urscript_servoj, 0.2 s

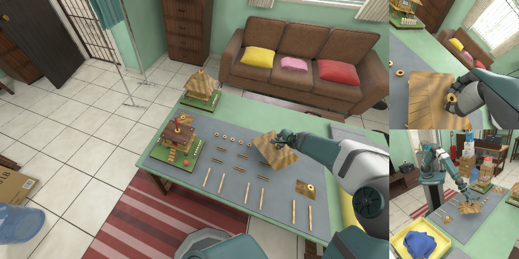R joints -47 38 98 6 0, 477 467 148, 0 0 -100, 68 73 0, 19, tips 15 29 124, 24 62 125, 7 64 126. Torso joints 655. Base. Head 72 54. Camera -36 242 803, 18 55 -81, 95 -32 0
servoj([-0.8188, 0.6683, 1.7119, 0.1133, -0.0067])
rq_move(205)
set_thumb([0.015, 0.029, 0.124])
set_index([0.024, 0.062, 0.125])
set_middle([0.007, 0.064, 0.126])
set_torso([0.655])
set_base([0.000, 0.000, 0.0000])
set_head([1.2479, 0.9487])

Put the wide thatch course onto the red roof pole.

servoj([-0.9012, 0.5910, 1.7525, 0.1493, -0.0034])
rq_move(244)
set_thumb([0.016, 0.046, 0.119])
set_index([0.023, 0.055, 0.123])
set_middle([0.006, 0.054, 0.122])
set_base([0.000, 0.000, 0.0001])
